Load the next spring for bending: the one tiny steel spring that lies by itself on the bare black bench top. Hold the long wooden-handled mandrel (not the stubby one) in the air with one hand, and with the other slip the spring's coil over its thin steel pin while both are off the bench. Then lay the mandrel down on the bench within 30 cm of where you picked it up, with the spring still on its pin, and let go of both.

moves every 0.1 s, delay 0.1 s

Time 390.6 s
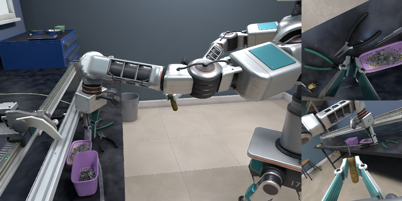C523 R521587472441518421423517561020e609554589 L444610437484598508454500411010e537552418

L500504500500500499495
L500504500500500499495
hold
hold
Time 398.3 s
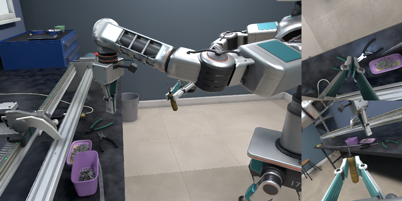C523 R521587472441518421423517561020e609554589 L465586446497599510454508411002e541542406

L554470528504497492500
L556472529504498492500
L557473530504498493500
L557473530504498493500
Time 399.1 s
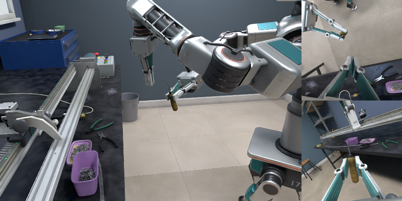C523 R521587472441518421423517561020e609554589 L501567464510598518461520410002e546539397

L528500514502499496500
L518507509
L510509505
L505509503
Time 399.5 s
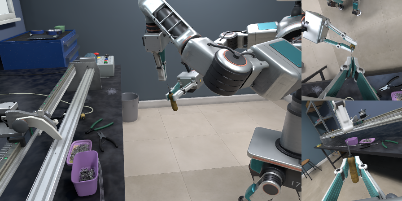C523 R521587472441518421423517561020e609554589 L511565469514597520464524410002e547541396

hold
L501503500500500499500
hold
hold
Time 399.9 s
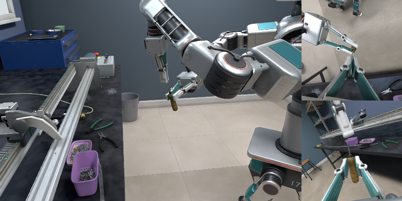C523 R521587472441518421423517561020e609554589 L512568469514597521464524410002e547543395

hold
L500501501
L499501502
L499502503
L499503503
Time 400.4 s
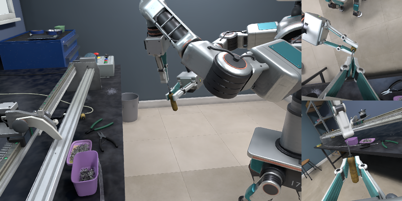C523 R521587472441518421423517561020e609554589 L513568469515597520464525410002e547543395

hold
L500502502
hold
L500501501
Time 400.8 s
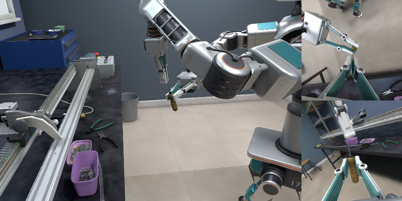C523 R521587472441518421423517561020e609554589 L512569470515597520464525410002e547543396

hold
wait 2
L500501499
hold
L500502499
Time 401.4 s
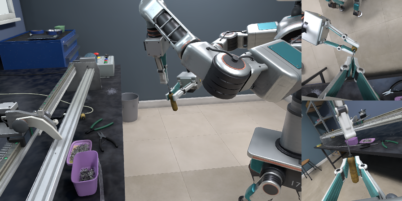C523 R521587472441518421423517561020e609554589 L512569470515597520464525410002e547543396

L500501500
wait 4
L500501500
L501502500
L501503501
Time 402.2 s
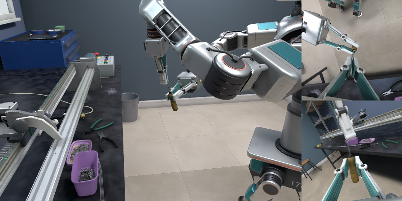C523 R521587472441518421423517561020e609554589 L512569470515597520464525410002e547544396

L501503501
L501503500
L501503500
L501503500
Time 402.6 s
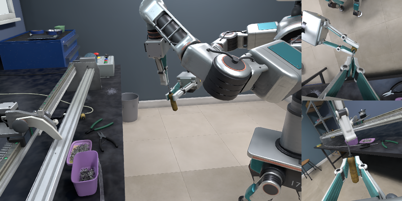C523 R521587472441518421423517561020e609554589 L513570470515597520464525410002e547544396

L501503500
hold
hold
hold
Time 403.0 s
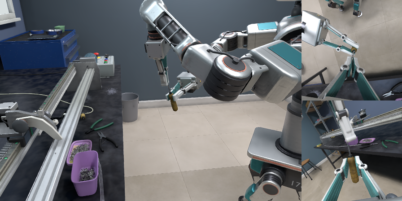C523 R521587472441518421423517561020e609554589 L513571470515597520464525410002e547545395

hold
L500501500500500500508
hold
hold
hold
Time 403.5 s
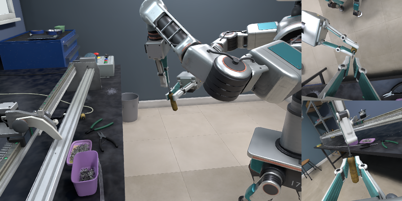C523 R521587472441518421423517561020e609554589 L513571470515597520464525410014e547545395

hold
hold
L499497500500500500522
L499494499
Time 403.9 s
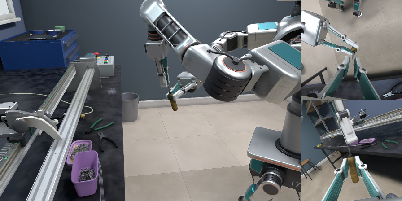C523 R521587472441518421423517561020e609554589 L513571470515597520464525410018e547545395

L498489499500500501500
L499487497500501503500
R500500500497501497500 L504490495501504506500
R501499500493502495500 L510495493502506510500
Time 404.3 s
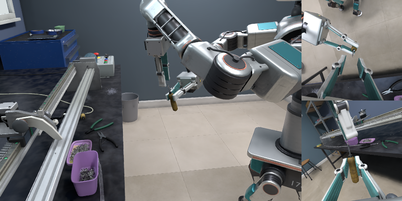C523 R521587472441518421423517561020e609554589 L512568470513597520463524410036e547543396

R501499500488504490500 L516502490503509513500
R502499501484506487500 L520506489503510516500
R502499501482507485500 L521508489503511516500
R502499501483507486500 L521508491503510515500e530503468
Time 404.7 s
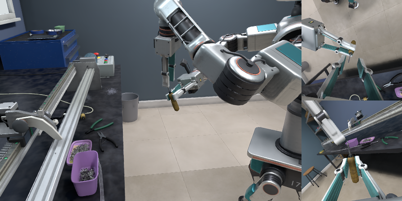C523 R522587472439514422428533561020e610558590 L517569467501597523452520415036e552544388

R501499501484506487500 L519508492503509513500e527505474
R501499501486505489500 L515507494502507511500e522506480
R501500500489504491500 L512505495502506508500e518507484
R501500500491503493500 L509504496501505507500e515506487
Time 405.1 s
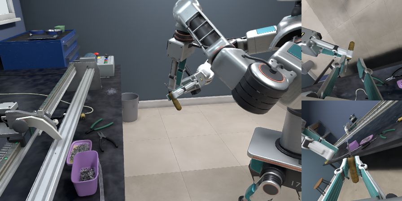C523 R522587473436509424439554558020e611564591 L523571464489596527441515421036e561546379

R501500500492502494500 L508504496501504506500e514506488
R501500500492502494500 L508504496501504506500e514506489
R501499500492503494500 L509503496501504506500e514505490
R500499500492503494500 L509503497501505506500
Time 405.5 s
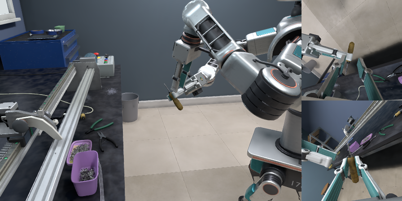C523 R522587473434506425444563554020e612569591 L526572463483594529436512424036e566547375

R501500500492503493500 L510503496501505507500e514512491
R500500501492503493500 L509504496501505507500e513520492
R500500501492503493500 L509505495501505507500e511528496
R501499500491503493500 L509504494501504507500e509534500
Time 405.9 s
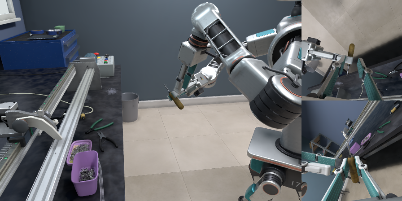C523 R523587473432504427451572550020e614572590 L529573462478592531431508428036e570551372

R501499500488504491500 L510505494501505508500
R502499500484506487500 L512507494502506509500
R502500501480507484500 L511509495502505509500
R502500501478508482500 L507509497501504506500
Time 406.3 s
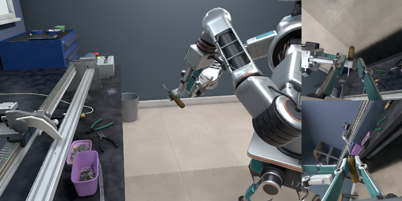C523 R523586473429502430462583540020e615577589 L532575460471589535426503433036e573564372

R502500501478508482500 L503508500
R502499501478508482500 L499508502
R502499501481507485500 L498507502
R501500501485506488500 L498506502
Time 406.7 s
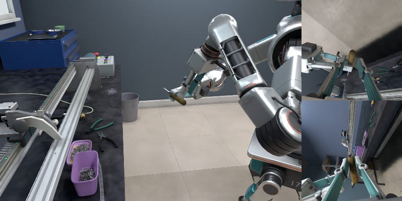C523 R524586473423499436483596520020e619586586 L533578460469588537424500434036e577571372

R501500500491504492500
R501500500495502496500
L500501500500500501500
hold
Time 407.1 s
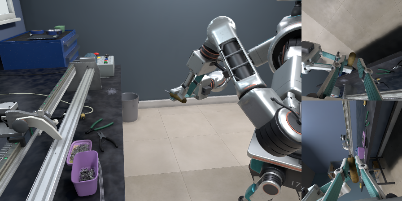C523 R524586473420499440492599510020e621591584 L533579460469588536424500434036e577571372

hold
hold
L499502501
L498505502499500499500
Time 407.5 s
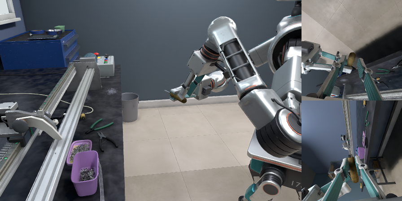C523 R524586473420499440492599510020e622591584 L533579460468587536424500434036e577572372

L496509504
L495512505498501498500
L495512505
L496510504
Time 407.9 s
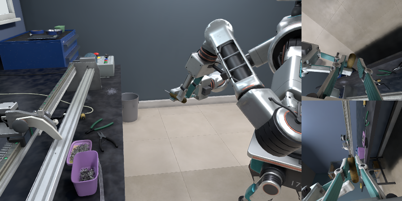C523 R524586473420499440492599510020e622591584 L532582461469588535424500435036e577571372

hold
hold
hold
L500500500500500500464
hold
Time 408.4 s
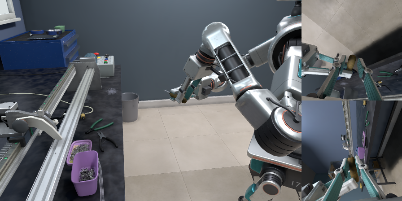C523 R524586473420499440492599510020e622591584 L531584462470589535424500435036e576571373

hold
hold
hold
hold
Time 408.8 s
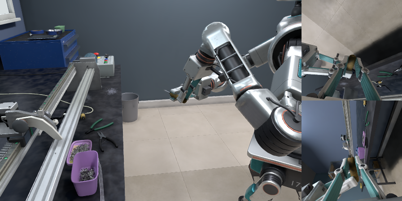C523 R524586473420499440492599510020e622591584 L531584462470589535424500435021e576571373

hold
hold
R500500500500500500526
hold
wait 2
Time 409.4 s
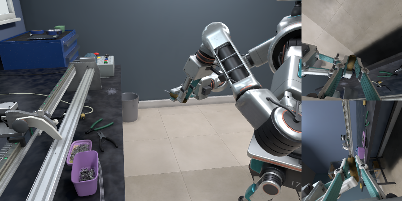C523 R524586473420499440492599510030e622591584 L531584462470589535424500435020e576571373

hold
hold
R501500501 L498500499
R503500502 L495500497
R506500505 L490500491499501500500
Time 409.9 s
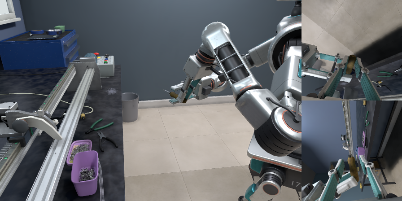C523 R524586473420499440492599510046e622591584 L531584462470589535424500435020e576571373

R511500509 L485501483
R515500512 L478502474499502500500
R519500515 L472504464498503501500
R520500516 L467505456498504501500
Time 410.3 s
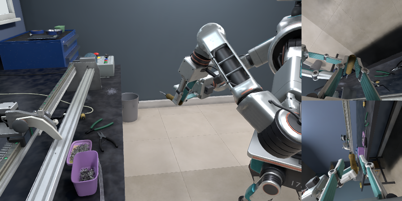C523 R528586476420499440492599510046e623592587 L525584456471589535423500437020e578572372

R520500516e508503523 L465506450497505502500
R517500513 L464506447497506502500
R513500511 L464507445496506502500
R509500507 L464506444496506502500
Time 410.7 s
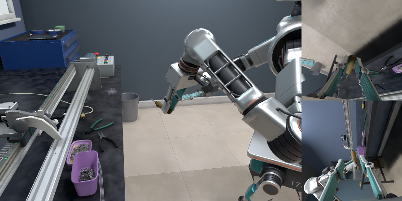C523 R534586481420499440492599510046e626593594 L513586441472589535419497442020e583574370

L464506444496506502500
L463506444496506502500
L463507444496506502500
L463507444496506502500
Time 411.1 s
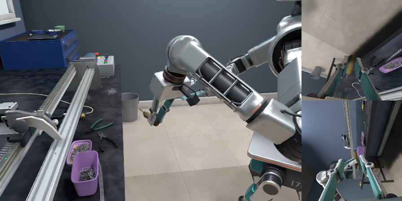C523 R536586482420499440492599510046e627594596 L501588423473590534415494448020e585571368

L463507445496506502500
L463507445496506502500
L463506445496506502500
L464506445496506502500
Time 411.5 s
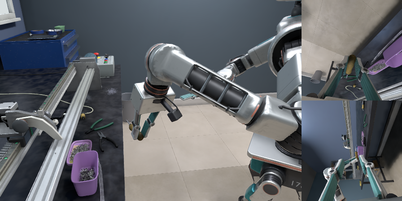C523 R536586482420499440492599510046e627594596 L489591406474591533411491455020e582565367

L464507446496506502500
L466510451496506502500
L470514458496506502500
L476519468497505503500
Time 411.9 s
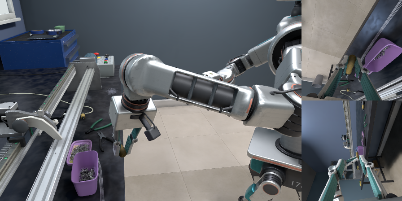C523 R536586482420499440492599510046e627594596 L477594389476592532408489462020e576554368

L482525479497505503500
L488528489497504503500
L492528497497503502500
L495524500498502501500
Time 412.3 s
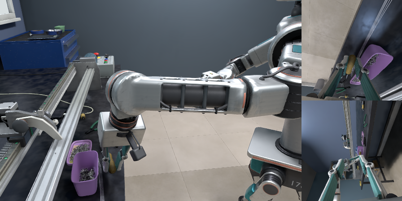C523 R536586482420499440492599510046e627594596 L472602383475592531406486468020e572545370

L496518502
L497512501
L498507501
L499504501
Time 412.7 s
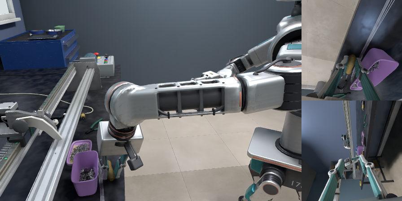C523 R536586482420499440492599510046e627594596 L471608383475592530406485469020e571541370

hold
hold
L500503501500501500500
hold
hold
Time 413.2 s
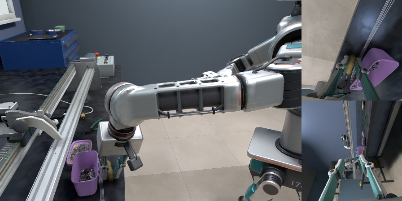C523 R536586482420499440492599510046e627594596 L470608384475592530406484470020e570540371

hold
L500503500500500500510
L500503500500500500507
hold
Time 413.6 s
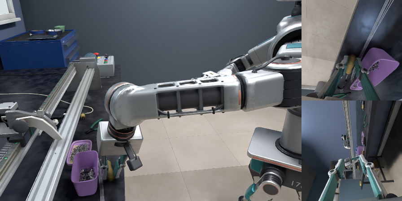C523 R536586482420499440492599510046e627594596 L470608384475592530406484470020e570540371

hold
hold
L501498499
L502494498
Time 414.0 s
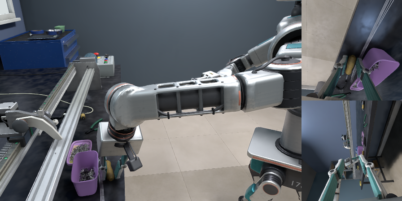C523 R536586482420499440492599510046e627594596 L470608384475592530406484470028e570540371

L505485495
L507475493
L510463489
L513456486
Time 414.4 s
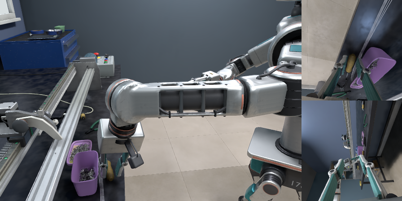C523 R536586482420499440492599510046e627594596 L471604382475592530406484470028e572545370

L513456486
L512463488
L508477492500500499500
hold
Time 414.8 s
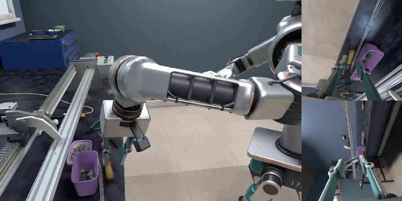C523 R536586482420499440492599510046e627594596 L475591378474592530406484470028e574548369

hold
hold
L500499500
hold
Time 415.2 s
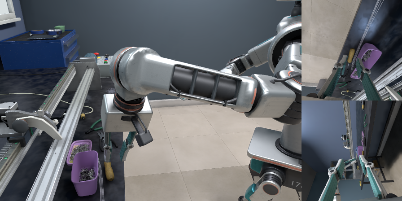C523 R536586482420499440492599510046e627594596 L476588377475592530406484470028e574547369

hold
hold
hold
hold
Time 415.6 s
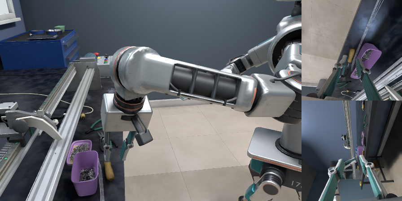C523 R536586482420499440492599510046e627594596 L476588377475592530406484470028e573547369

hold
hold
hold
hold
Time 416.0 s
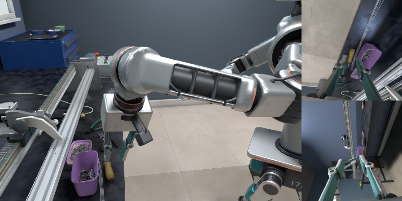C523 R536586482420499440492599510046e627594596 L476588377475592530406484470028e573547369

done
